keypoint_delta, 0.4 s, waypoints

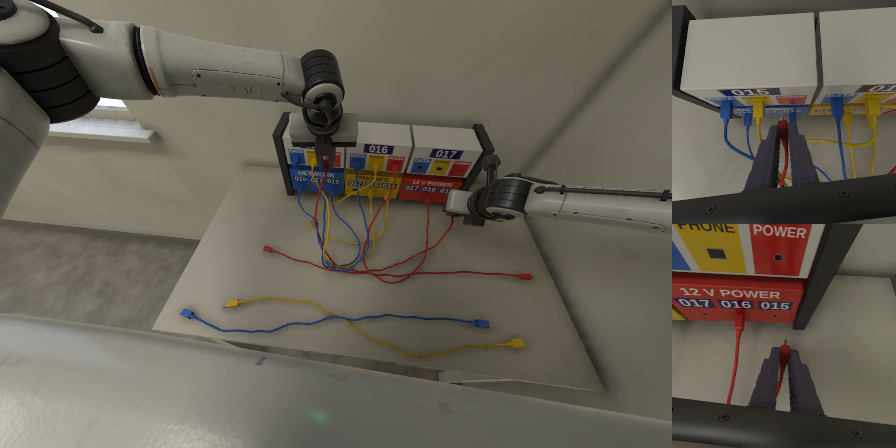R 340 504 409, 15 82 55, 97 -1 -25, 13. L -25 376 468, -1 90 43, 100 1 1, 13. Base. Camera 576, 0 81 59, 100 0 0

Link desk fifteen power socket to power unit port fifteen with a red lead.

R501507527486500498478500508 L503525511508498498519499504 B500500500
